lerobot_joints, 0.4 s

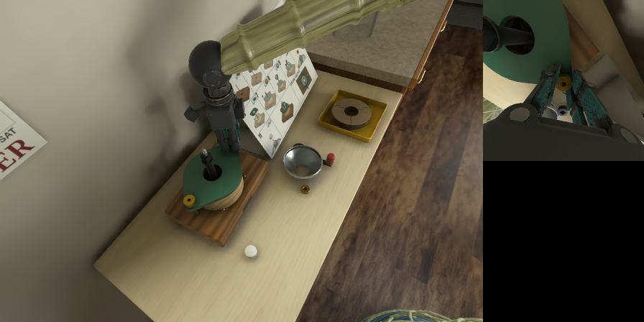R joints 122 24 50 82 -56 -73 8, 857 -119 142, 0 -1 -100, 57 -82 0, 23. Torso joints 576. Camera 525 183 675, 41 -41 -82, -80 -58 -12
{"j1.pos": 121.9, "j2.pos": 24.0, "j3.pos": 50.4, "j4.pos": 82.1, "j5.pos": -56.3, "j6.pos": -72.6, "j7.pos": 7.7, "grip.pos": 20, "t1.pos": 576.0}

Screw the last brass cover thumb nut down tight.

{"j1.pos": 126.1, "j2.pos": 20.1, "j3.pos": 42.2, "j4.pos": 82.0, "j5.pos": -48.9, "j6.pos": -68.0, "j7.pos": 54.1, "grip.pos": 16, "t1.pos": 576.2}
